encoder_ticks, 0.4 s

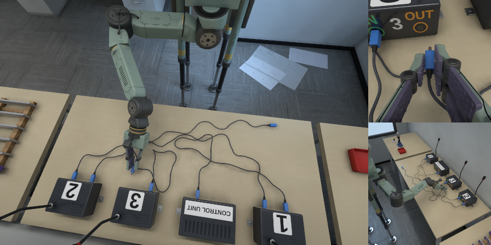R joints 85 100 -99 115 -130 42 61, 804 -241 810, 77 -11 -63, -14 -99 0, 13. Torso joints 568. Base. Camera 867 -8 1495, -37 -7 -93, -13 99 -2
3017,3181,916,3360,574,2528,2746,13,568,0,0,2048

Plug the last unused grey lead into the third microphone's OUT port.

2980,3207,875,3281,683,2402,2608,0,566,0,0,2048
